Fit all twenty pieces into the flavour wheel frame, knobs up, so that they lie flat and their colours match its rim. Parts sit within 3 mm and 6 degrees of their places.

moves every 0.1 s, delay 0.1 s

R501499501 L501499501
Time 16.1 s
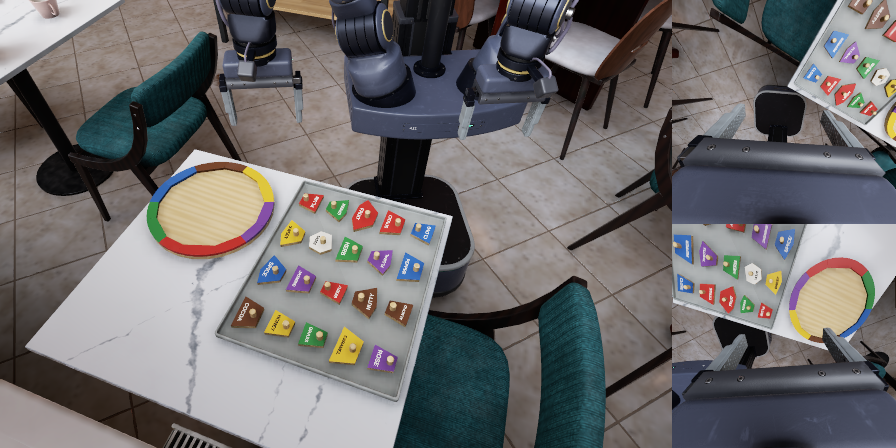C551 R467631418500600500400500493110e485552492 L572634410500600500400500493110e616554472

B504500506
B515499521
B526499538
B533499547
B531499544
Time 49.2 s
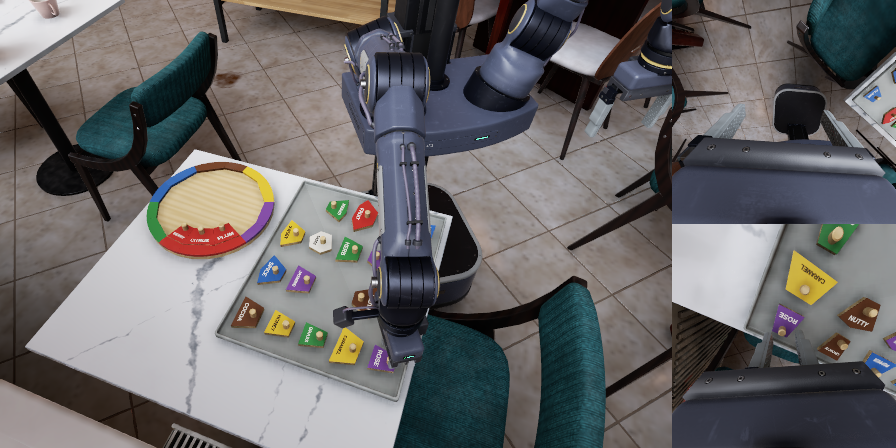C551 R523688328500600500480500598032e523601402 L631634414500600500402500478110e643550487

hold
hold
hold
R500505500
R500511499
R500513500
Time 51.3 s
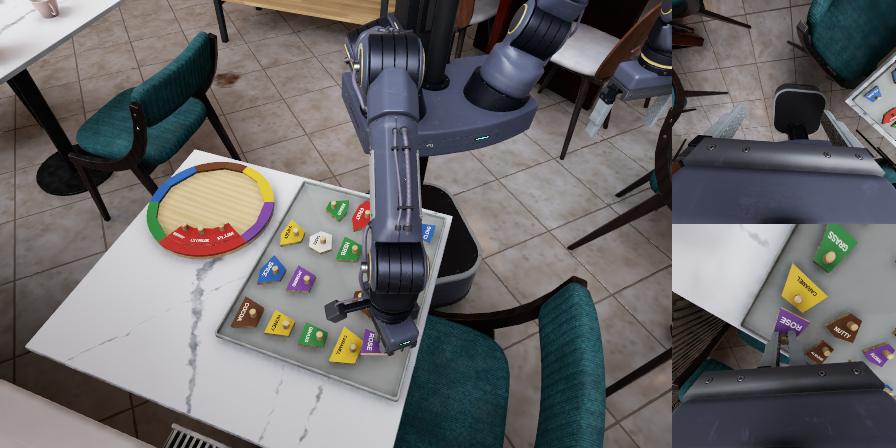C551 R518684333500600499462501592011e520595404 L632634414500600500402500478110e643550487

R464497537501465500500
R464499537501464500500e467477519
R464499538500463500500e466480520
R464499538500463500500e467482522
R465499537500464501500
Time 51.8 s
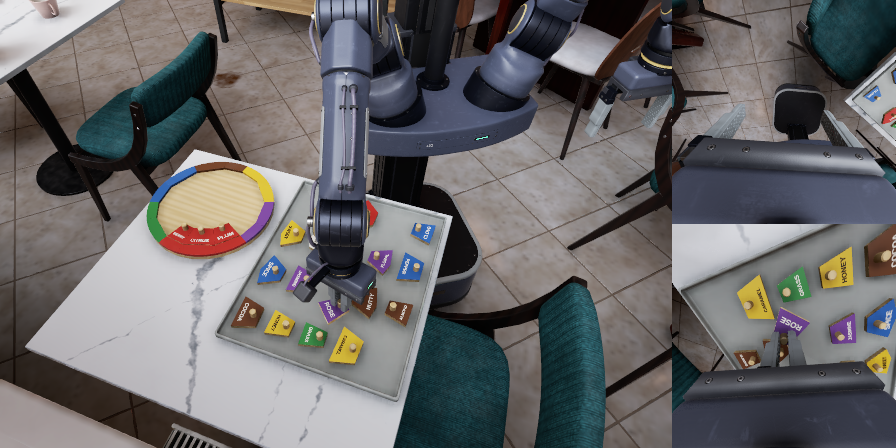C551 R498683354500600499411501545011e501578417 L631634414500600500402500478110e643550487

R464499537500464501500
R464499537501464500500
R463499538501463500500
R464499537500463500500
R465499537500464500500
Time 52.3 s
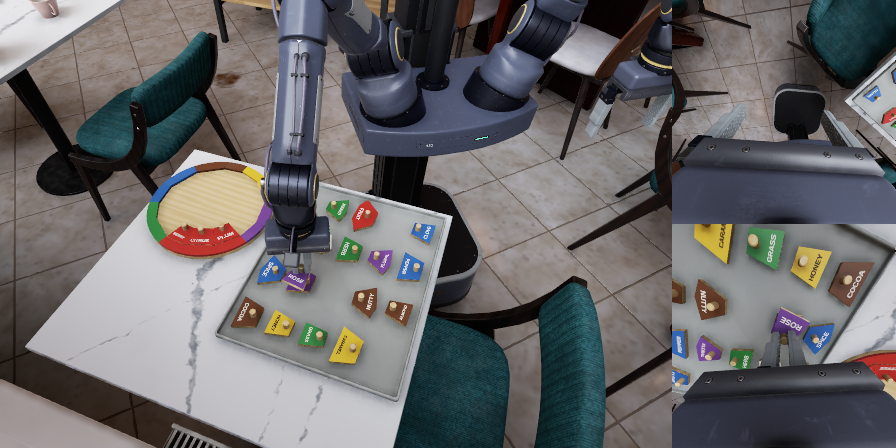C551 R479683373500600500402500480011e487571431 L631634414500600500402500478110e643550487

R465499537500464500500
R464499537500464500500
R464499537500464501500
R465500537500464501500
R466499536500464500500
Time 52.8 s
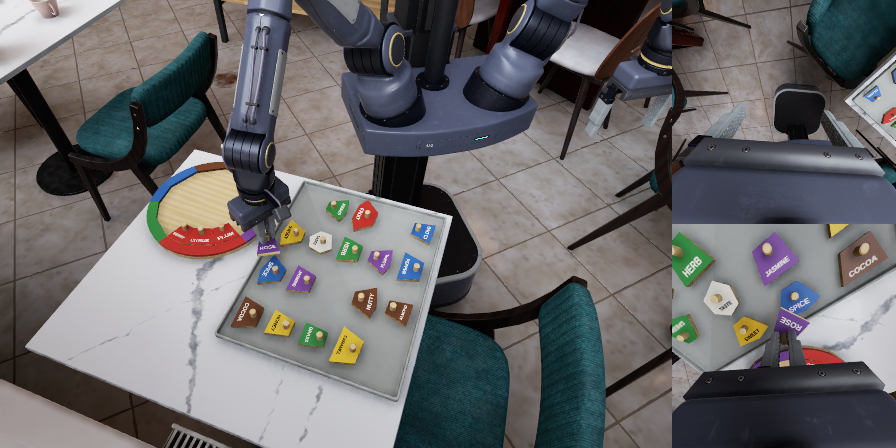C551 R460683393500600500435500424011e476568445 L631634414500600500402500478110e643550487

R466499535500465500500
R468499533500468500500
R475501527500474500500
R480503522500479501500
R487508514500486501500
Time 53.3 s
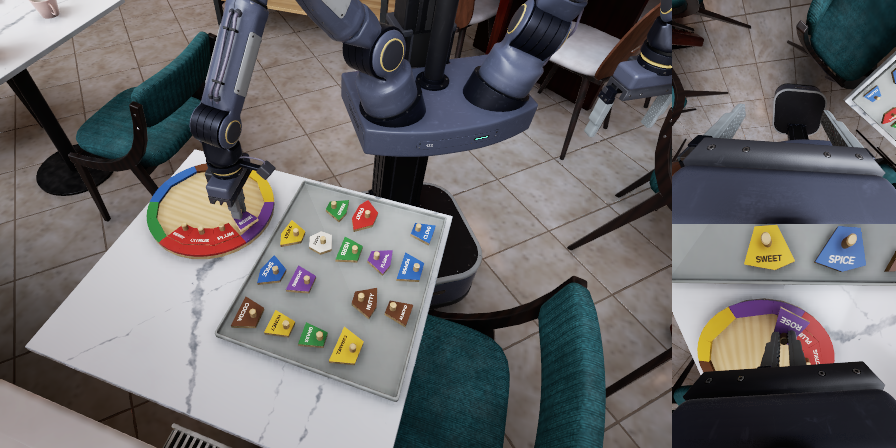C551 R446684407500600500479500402011e471567454 L631634414500600500402500478110e643550487

R493512508500492500500
R497513504500496500500
R499510502
R501505502
hold
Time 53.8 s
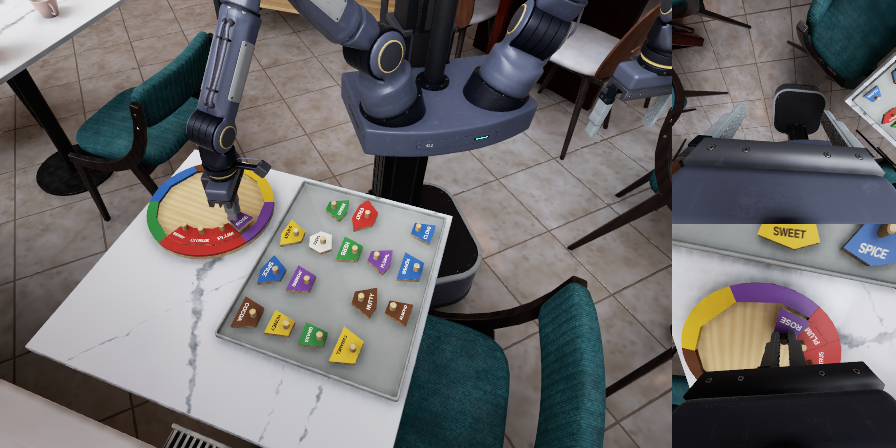C551 R443690410500600500490500401011e468570454 L631634414500600500402500478110e643550487

R501499501
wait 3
R501500501
R501502501
R501504501
R501505500
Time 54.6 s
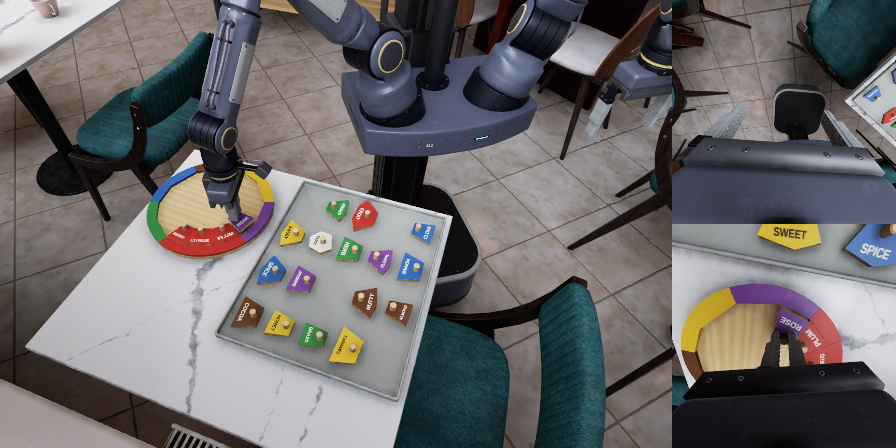C551 R443691410500600500489500401011e467571453 L631634414500600500402500478110e643550487

R501504500
R501503500
R501502500
R500501501
R500500501
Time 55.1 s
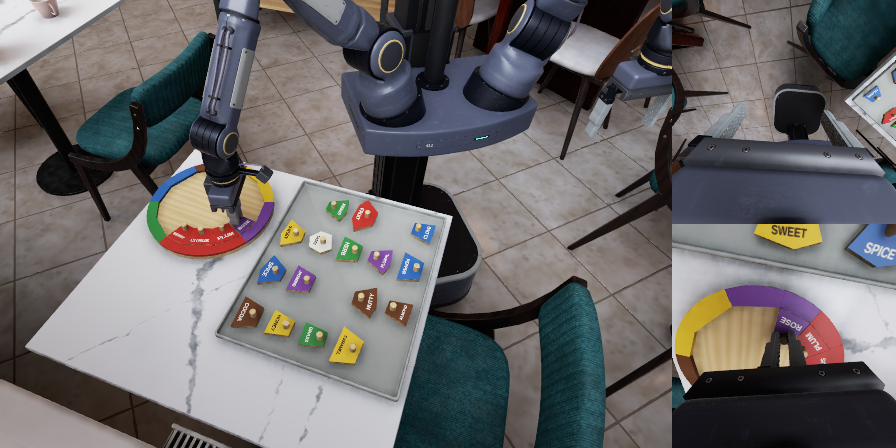C551 R443693410500600500489500401011e466572452 L631634414500600500402500478110e643550487

hold
R501499501
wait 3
R500499501500500500513
hold
hold
R501499501
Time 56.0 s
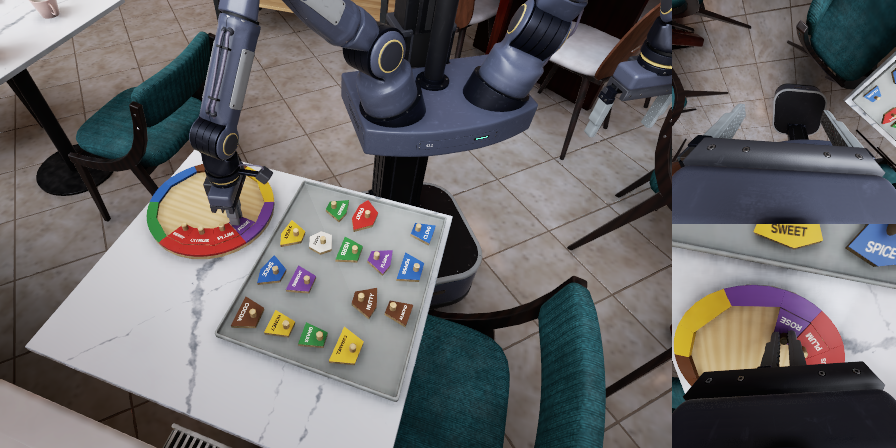C551 R443693410500600500489500401019e466572452 L631634414500600500402500478110e643550487

hold
hold
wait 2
R501491501
R502484500
R506482496
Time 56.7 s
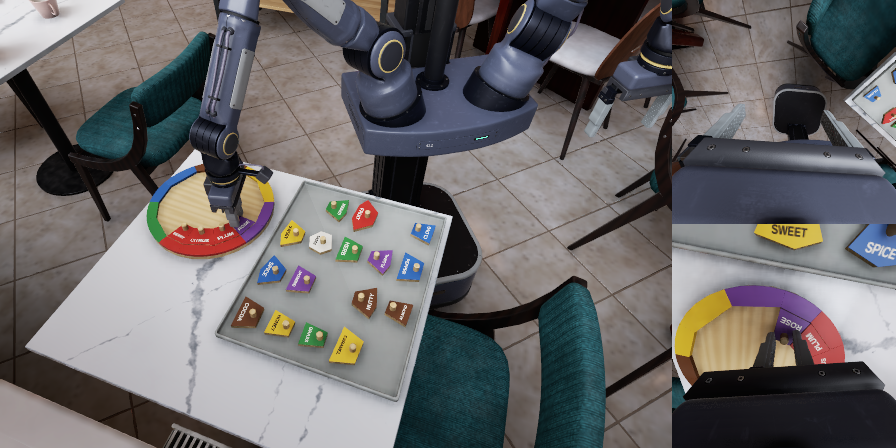C551 R443692410500600500489500401024e467572452 L631634414500600500402500478110e643550487

R513486489500500500508
R523492480
R530496472
R536498468
R538499466
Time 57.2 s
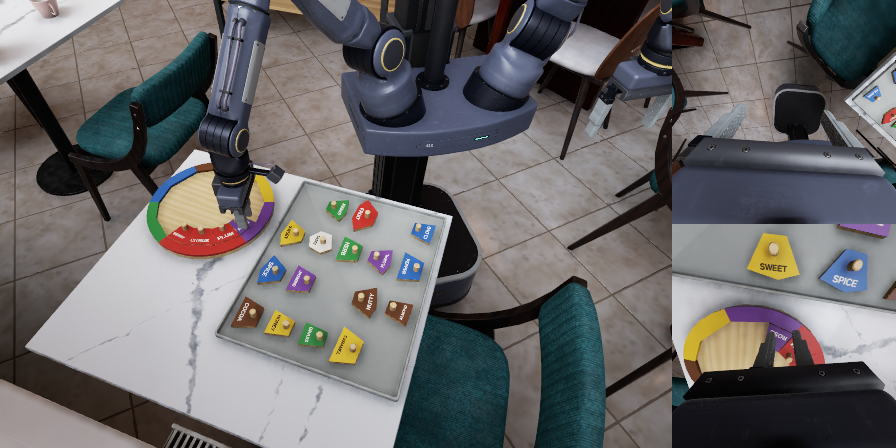C551 R454686400500600500489500401032e472569448 L631634414500600500402500478110e643550487

R538499466
R537499467
R537499467
R536499468
R533500471
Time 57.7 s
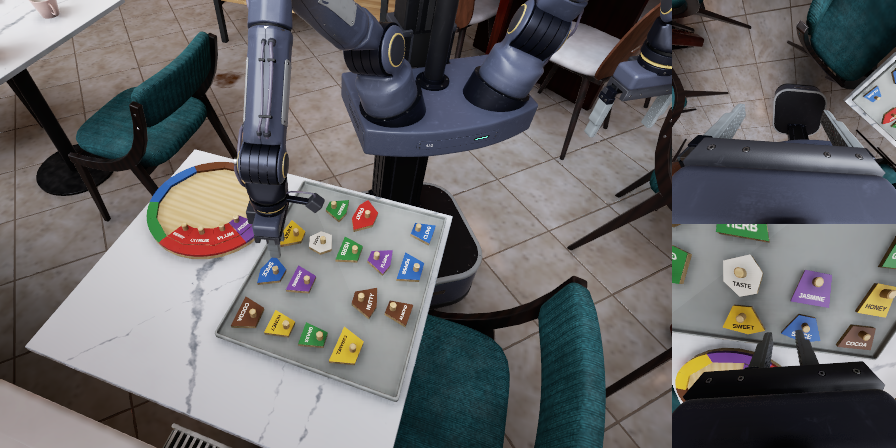C551 R473686382500600500489500401032e478573436 L631634414500600500402500478110e643550487

R528500476
R520502483
R513504489
R507504494
R503503498
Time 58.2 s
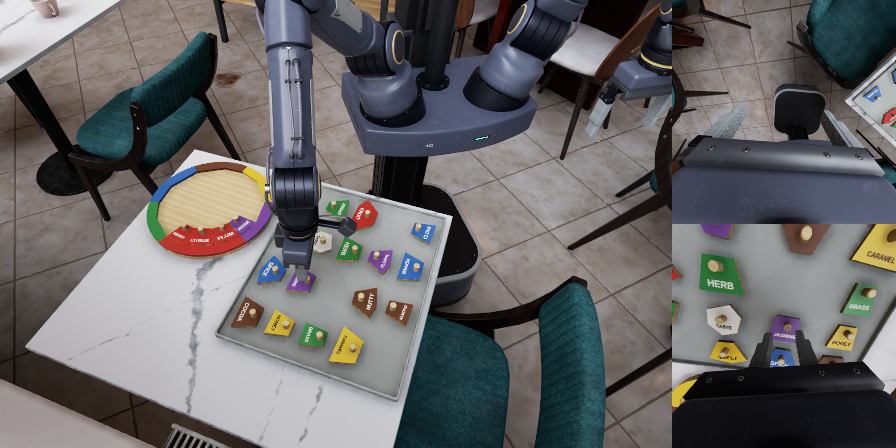C551 R484688371500600500489500401032e481577429 L631634414500600500402500478110e643550487

hold
hold
hold
R500505500
R500511499
R500514500
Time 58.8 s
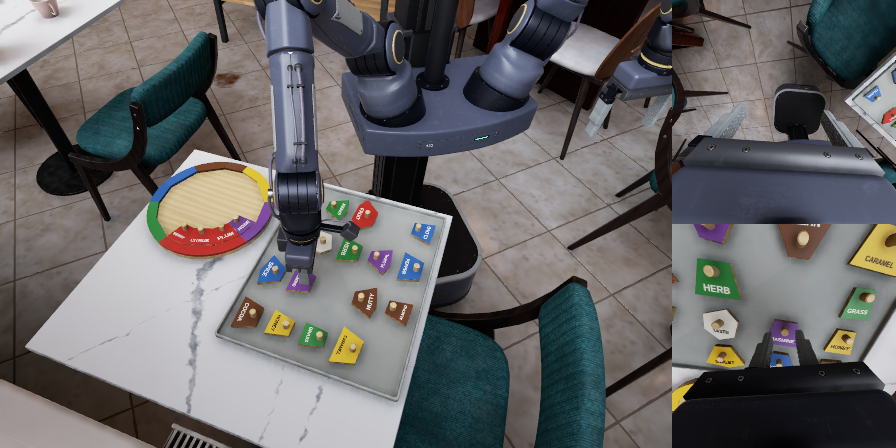C551 R484690370500600500489500401032e481578427 L631634414500600500402500478110e643550487

R500511501
R500507501
R500503501500500500475
R500501501
R500501501
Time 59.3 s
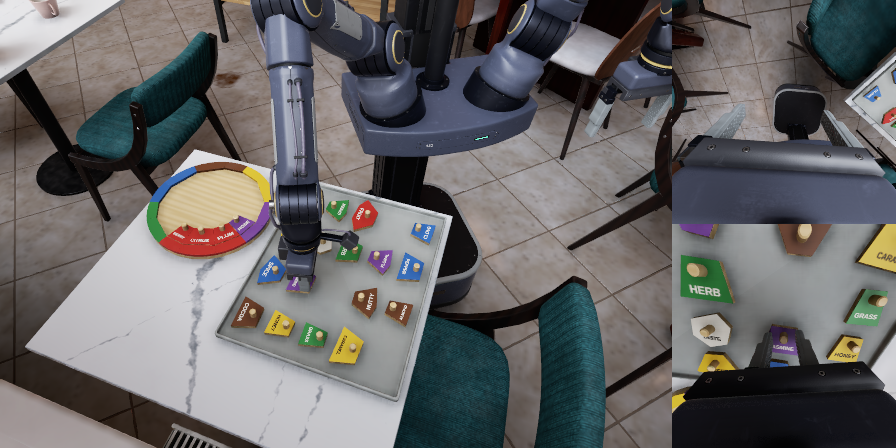C551 R484695370500600500489500401032e481580426 L631634414500600500402500478110e643550487

hold
hold
hold
hold
hold
R500492501
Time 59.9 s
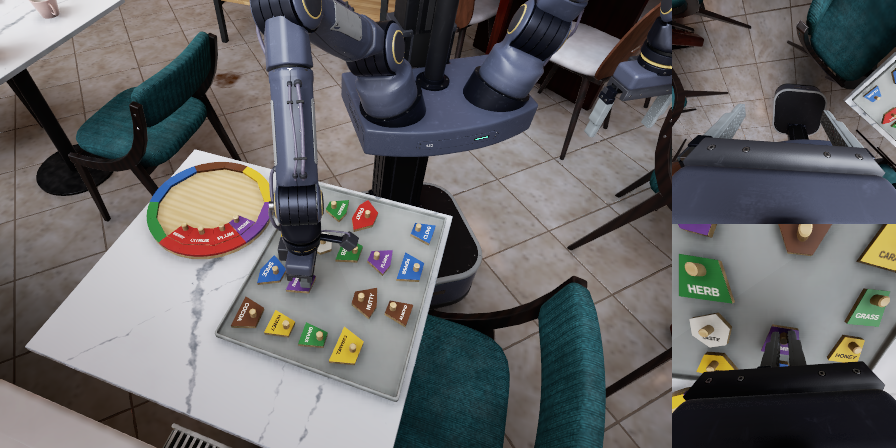C551 R484695370500600500489500401011e481581425 L631634414500600500402500478110e643550487

R500484501500500500504
R499476503500503500500
R497473506500509500500
R493479512500519500500
R488488517500528500500
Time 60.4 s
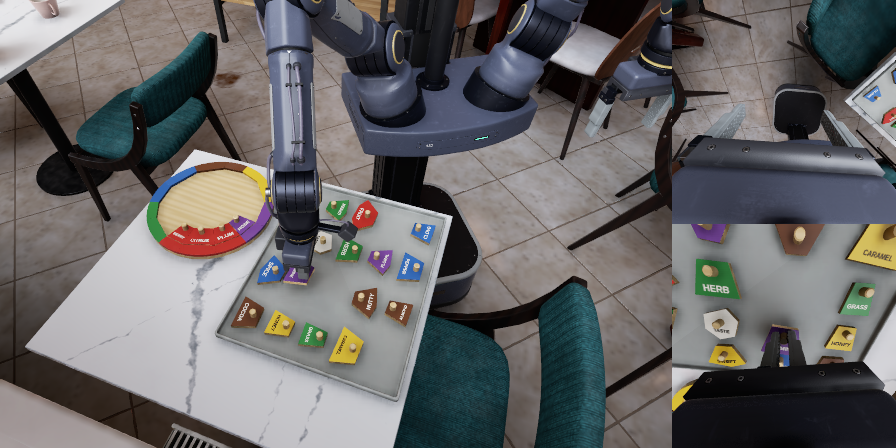C551 R483686372500600500480500402011e482574431 L631634414500600500402500478110e643550487

R485495520500534500500
R483497521500537500500
R484499522500538500500
R484499523500539500500
R484499523500538500500
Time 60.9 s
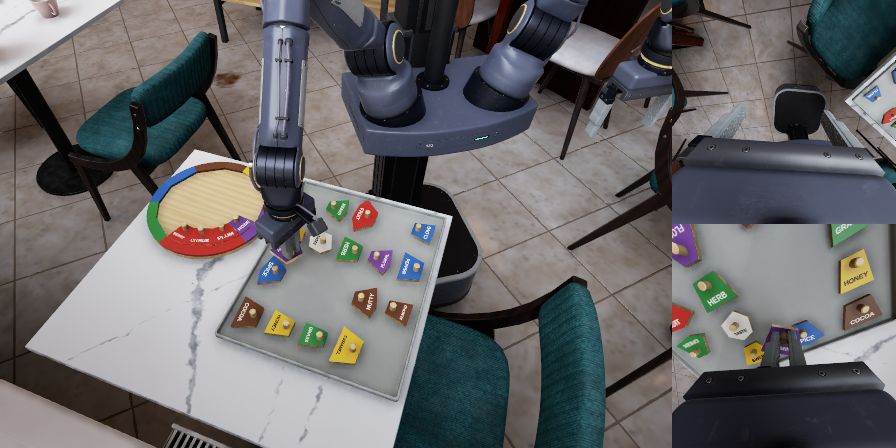C551 R475684382500600500425500434011e483568437 L631634414500600500402500478110e643550487

R483499522500538500500
R483499522500538500500
R483499522500538500500
R484499523500538500500
R484499523501538500500
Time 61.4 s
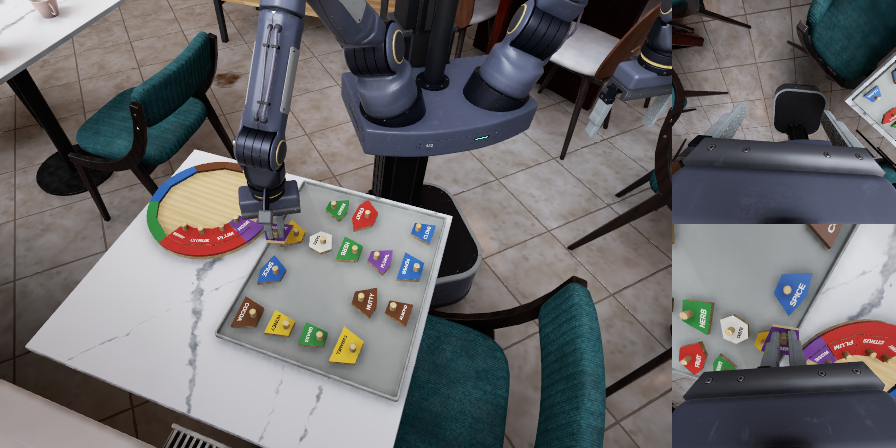C551 R466684394500600499400500498011e484565442 L631634414500600500402500478110e643550487

R484499522501538500500
R484499522500538500500
R484500522500537500500
R483499523500538500500
R483499523500539500500
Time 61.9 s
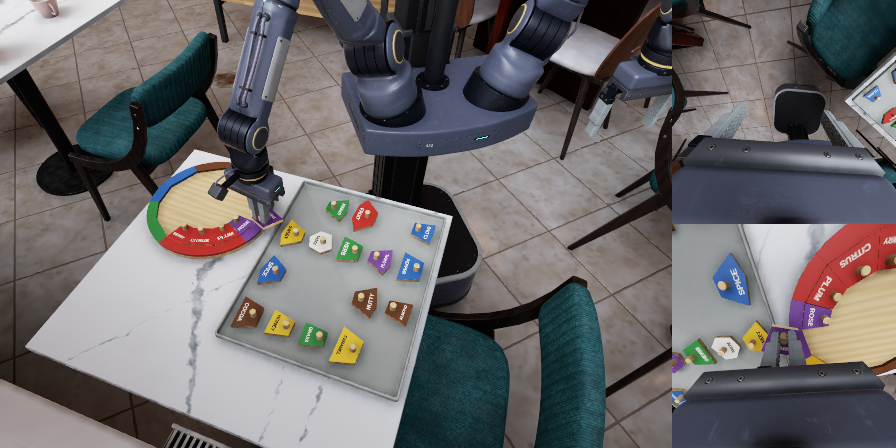C551 R458684404500600500418500557011e484563444 L631634414500600500402500478110e643550487

R484499522500538501500
R485499521500537500500e497498506
R486499519500534500500
R488501517500529500500
R491504513500522500500
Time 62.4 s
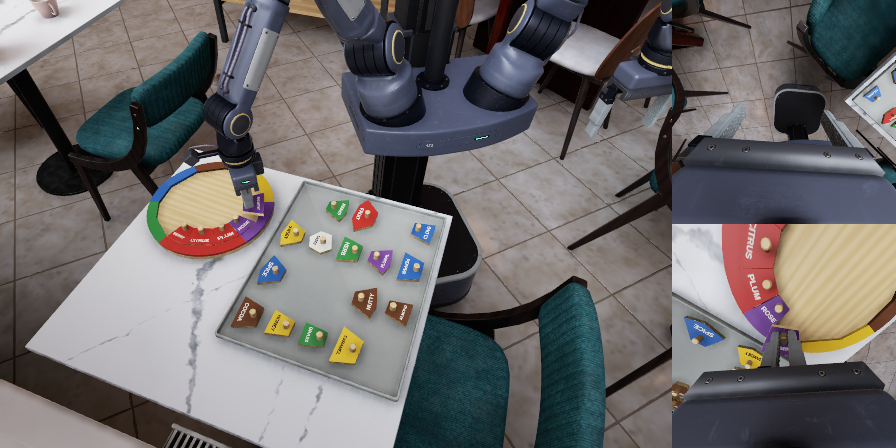C551 R449684416500600500477500597011e483562447 L631634414500600500402500478110e643550487

R494508510500514500500
R496512506500508500500
R498513503
R500510501
R501505501
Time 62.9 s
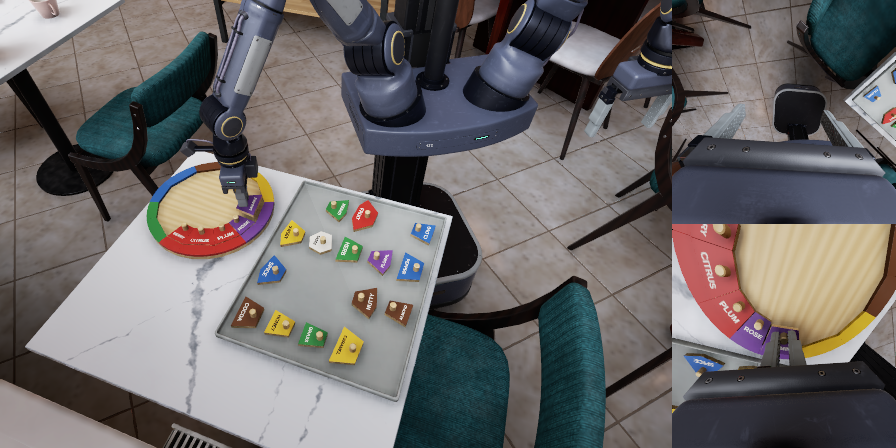C551 R447689419500600500496500600011e481565444 L631634414500600500402500478110e643550487

hold
hold
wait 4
R500501501
R500503501
R500504500
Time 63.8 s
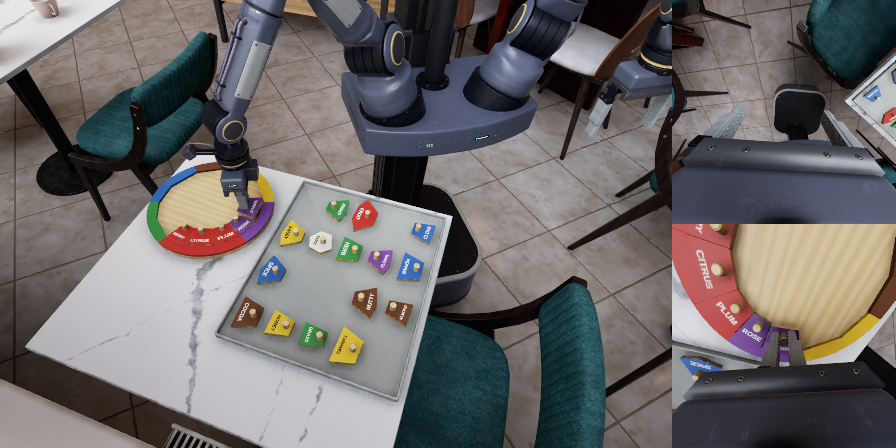C551 R447691419500600500496500600011e480566443 L631634414500600500402500478110e643550487

R501504500
R502504499
R502503500
R501502500
hold
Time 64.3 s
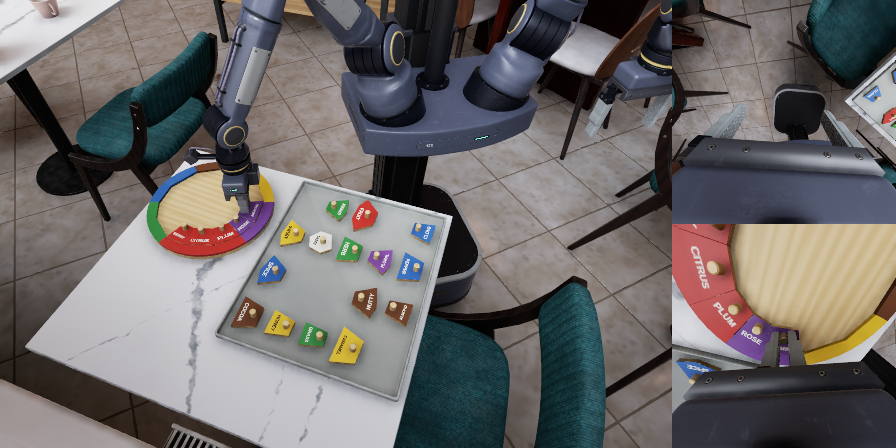C551 R447693419500600500496500600011e480567442 L631634414500600500402500478110e643550487

hold
hold
R500499501500500500513
hold
hold
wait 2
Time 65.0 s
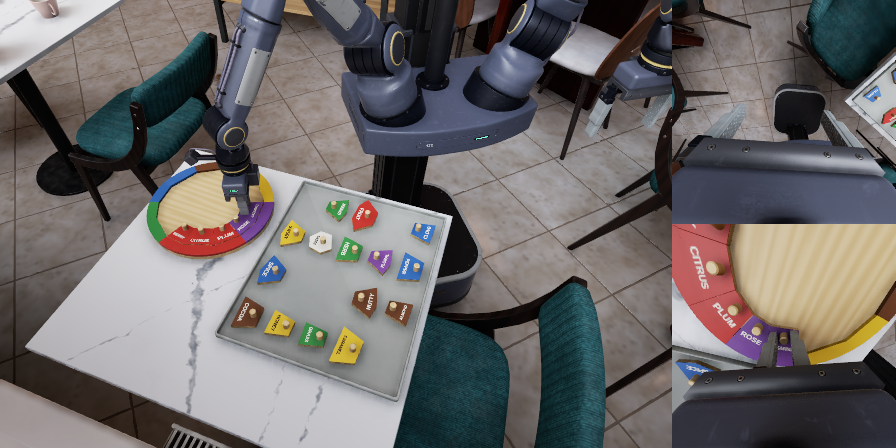C551 R447693419500600500496500600024e480567442 L631634414500600500402500478110e643550487

hold
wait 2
R501492501
R501484500
R503481497499498501500
R507485492500494500508
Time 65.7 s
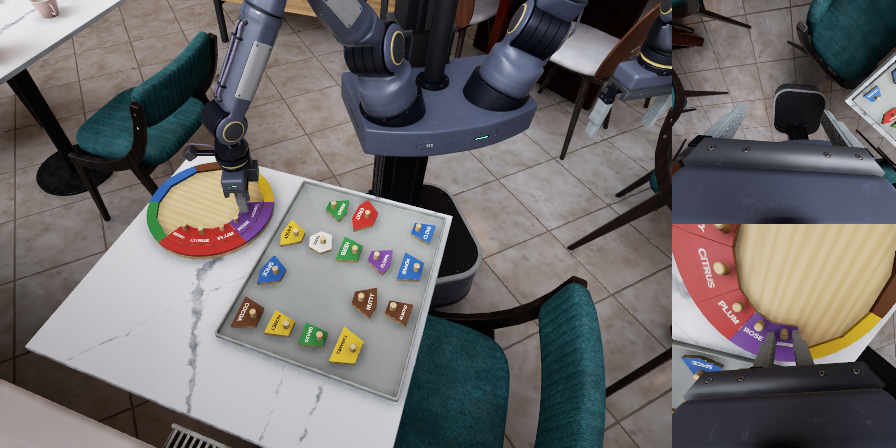C551 R448689418500600500495500600024e482564444 L631634414500600500402500478110e643550487

R516491479500486500500
R525496466500478500500
R533499457500472500500
R535500453500468500500
R536499452500468500500
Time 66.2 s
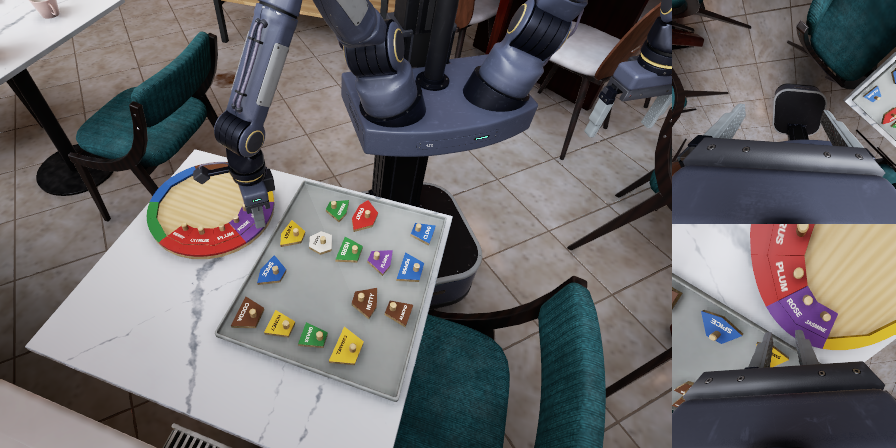C551 R461686399500600500455500589032e487565439 L631634414500600500402500478110e643550487

R536499451500468500500
R536499451499468500500
R536499452499468500500
R536499452500468500500
R537499450500467500500
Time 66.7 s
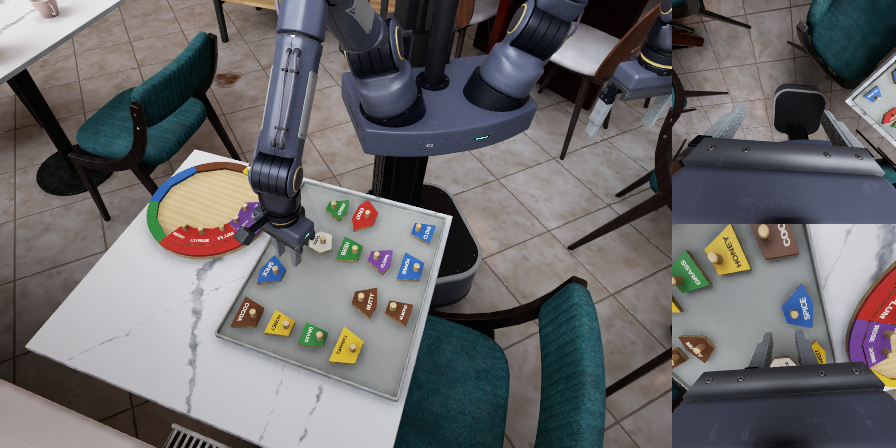C551 R479686373500600500413500549032e492572427 L631634414500600500402500478110e643550487

R536499451499467500500
R536499451499468500500
R535499453500469500500
R535499453500469500500
R531500458499472500500
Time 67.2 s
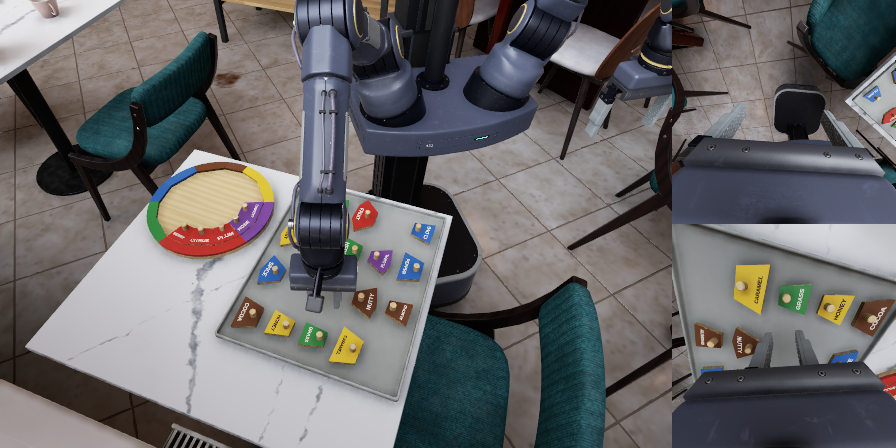C551 R498686347500600501400500492032e499585413 L631634414500600500402500478110e643550487

R525501466499477500500
R519502476499484500500
R513504484499489500500
R506504492499494500500
R502503497
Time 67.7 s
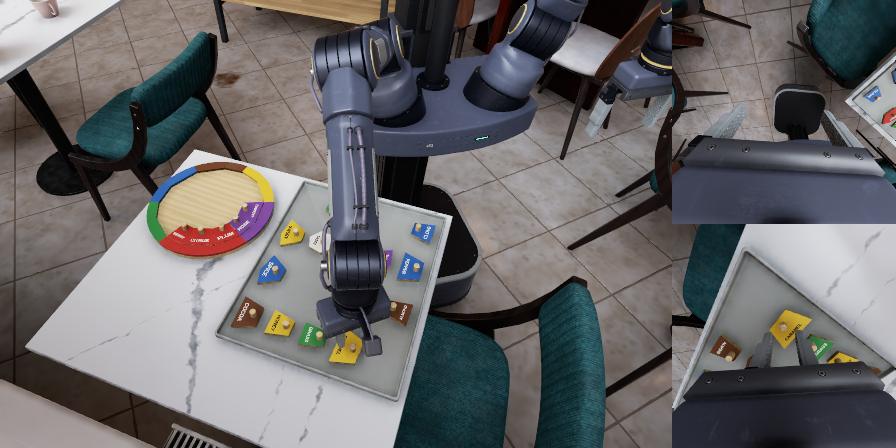C551 R506688335500600500406500465032e503595406 L631634414500600500402500478110e643550487

R501501500500500500500
hold
hold
hold
R500505500
R500511500
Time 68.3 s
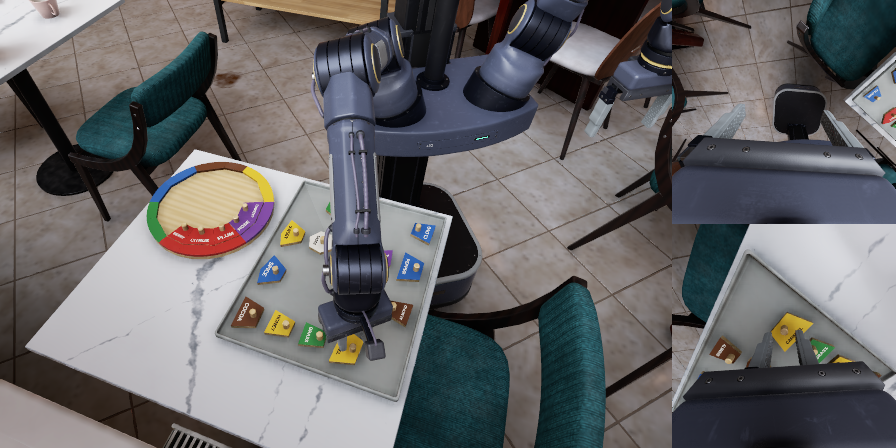C551 R507689334500600500407500464032e504597405 L631634414500600500402500478110e643550487

R500513501
R500510501
R500507501
R500504500500500500475
hold
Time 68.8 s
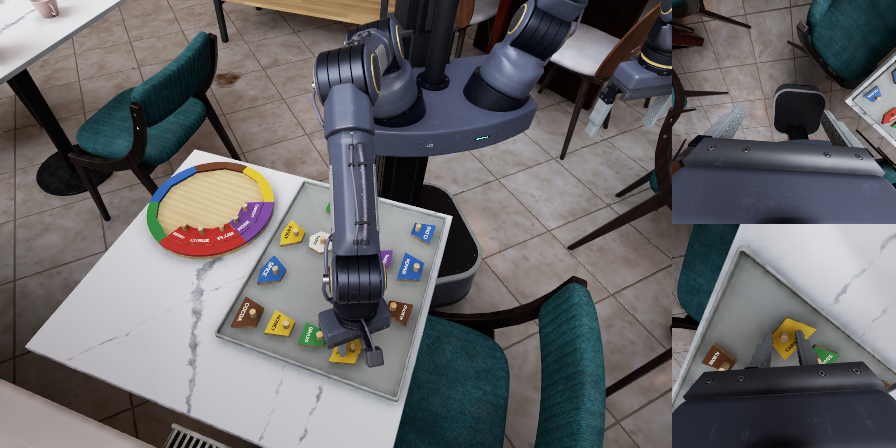C551 R507695334500600500407500464032e504600404 L631634414500600500402500478110e643550487

R500500501
hold
hold
hold
hold
R500492501
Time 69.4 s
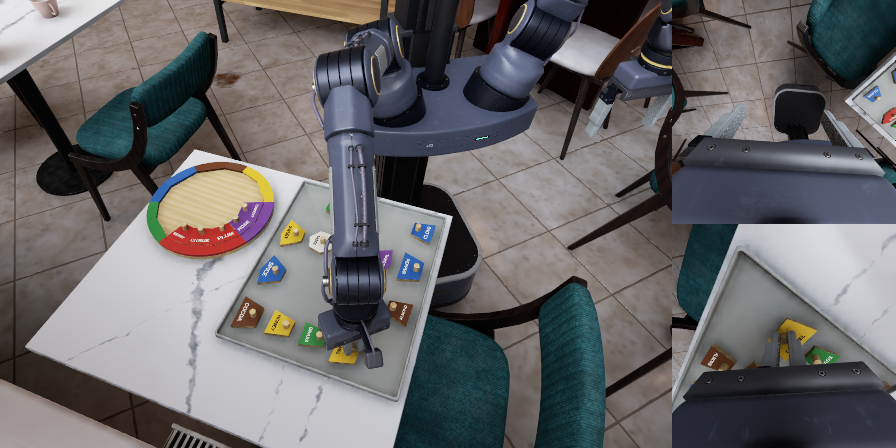C551 R507695334500600500407500464011e504600404 L631634414500600500402500478110e643550487

R500484502
R497476506499503500500
R493474513500509500500
R484478527500519500500
R475487540500528500500
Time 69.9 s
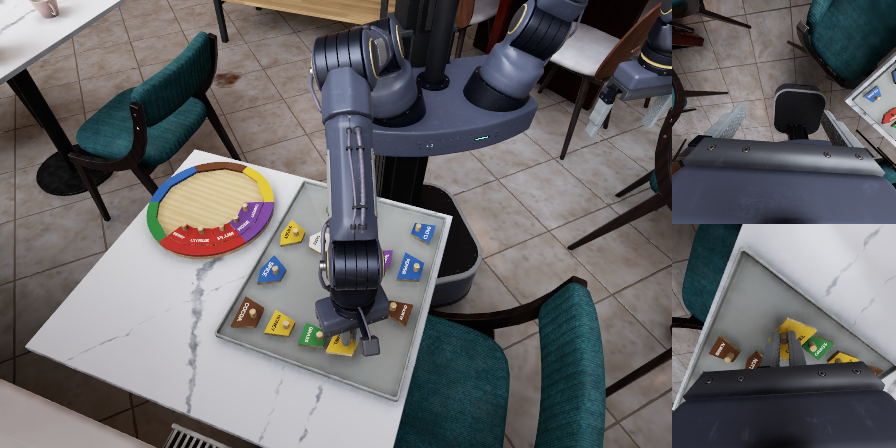C551 R505687336500600500405500469011e503593407 L631634414500600500402500478110e643550487

R469494549500533500500
R467498553501536500500
R466499555501538500500
R466499555500538499500
R467499553500537500500
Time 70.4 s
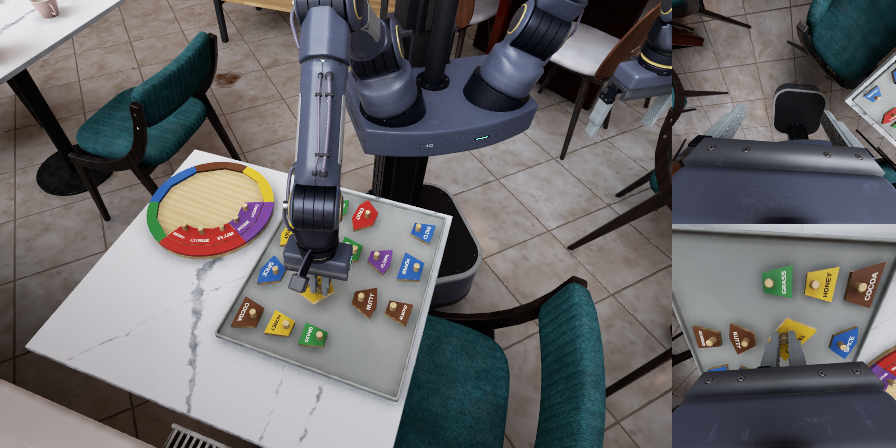C551 R488684363500600500406500535011e495572424 L631634414500600500402500478110e643550487

R466499554501537500500
R467499553500537500500
R467499552500537500500
R466499554500538500500
R467499553501537500500
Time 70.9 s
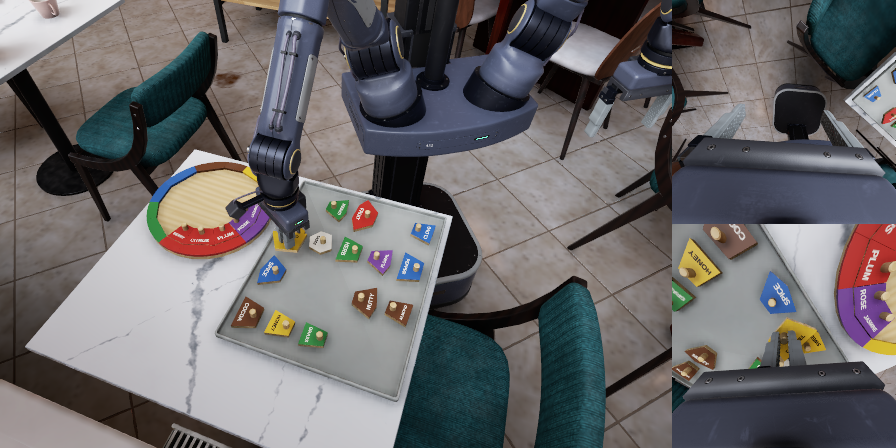C551 R471684392500600499450501587011e491563438 L631634414500600500402500478110e643550487

R467499553501536500500
R467499553500537500500
R469499552500536500500
R471500548500533500500
R475501540500527500500
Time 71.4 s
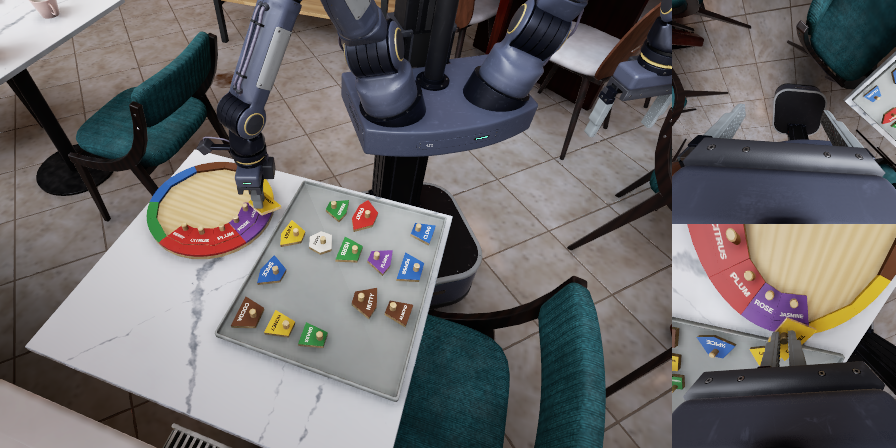C551 R454684419500600500515500599011e487560448 L631634414500600500402500478110e643550487

R481503531500521500500
R488508520501514500500
R493513512501508500500
R497513505500503501500
R500510502
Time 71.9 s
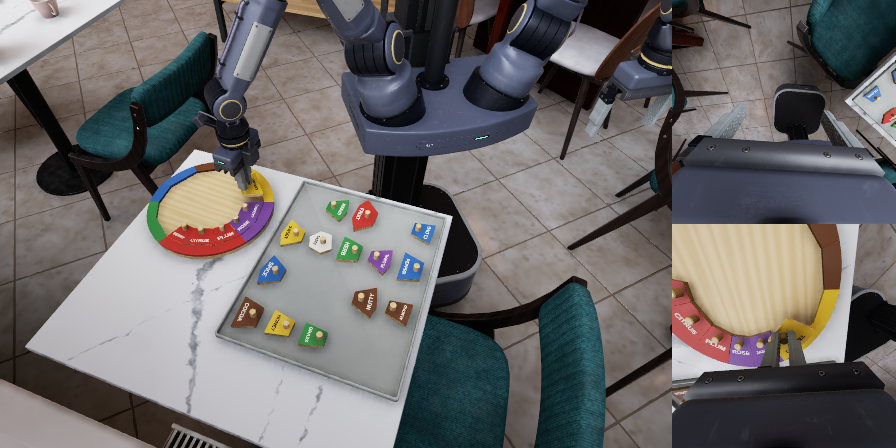C551 R446688431500600500543500590011e483563447 L631634414500600500402500478110e643550487

hold
R501501501
hold
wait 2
R500500500
R500502500
